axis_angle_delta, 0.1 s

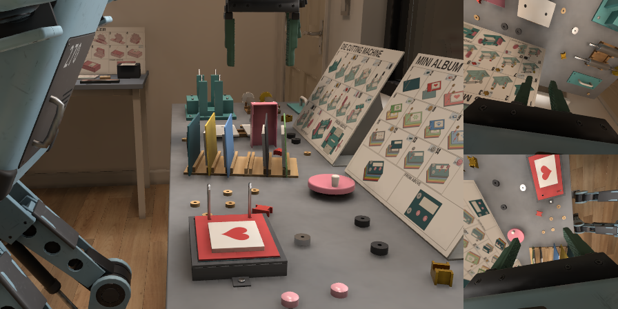R 427 -138 276, 0 0 -100, -100 0 0, 87. L 637 534 289, 17 2 -98, -8 100 0, 34. Base. Camera 295 -953 348, 10 96 -27, 99 -10 0

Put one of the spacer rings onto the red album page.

right position: 0.1 0.0 0.0
left position: 0.1 0.0 0.0
base: 1.7 3.2 0.0
